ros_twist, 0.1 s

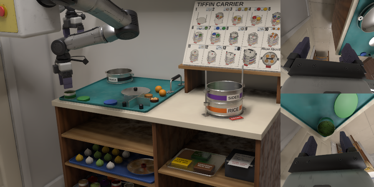R 275 83 77, 0 0 -100, -49 -87 0, 68. L 559 300 238, 0 0 -100, 0 -100 0, 94. Base. Camera -860 -1215 532, 76 58 -29, 60 -80 -5

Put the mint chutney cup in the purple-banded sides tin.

right_twist: {linear: {x: 0.003, y: -0.002, z: -0.010}, angular: {x: 0.00, y: 0.00, z: 0.00}}
right_gripper: {position: 0.068}
left_twist: {linear: {x: 0.000, y: 0.000, z: 0.000}, angular: {x: 0.00, y: 0.00, z: 0.00}}
left_gripper: {position: 0.094}
cmd_vel: {linear: {x: 0.000, y: 0.000}, angular: {z: 0.00}}
